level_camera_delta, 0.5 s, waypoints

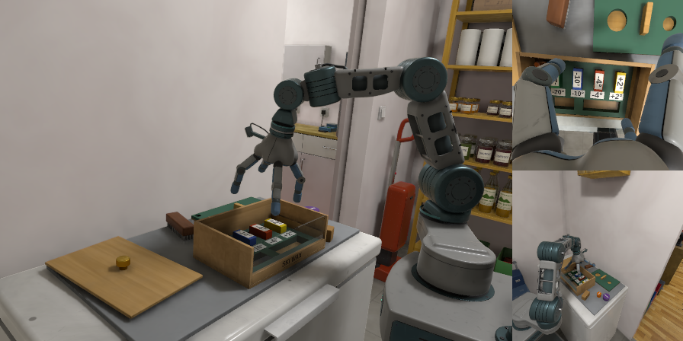R 46 299 937, -15 98 13, 98 13 14, 147, tips 0 -83 158, 124 0 138, 0 83 158, -124 0 139. Base. Camera 465, 2 25 97, 100 -6 0

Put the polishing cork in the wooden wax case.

R529479512509458503461t500521500i500500499m500480500r500500500 B500500500
